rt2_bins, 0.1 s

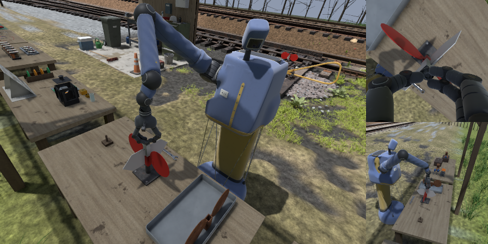R 722 -155 255, 0 0 -100, 65 -76 0, 8, tips 0 -18 158, 15 13 160, -15 11 161. Base. Camera 1203 503 945, -63 -54 -56, -68 73 6

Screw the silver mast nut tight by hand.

0 128 128 128 128 128 90 255 128 128 128 128 128 128 128 128 128 128 128 128
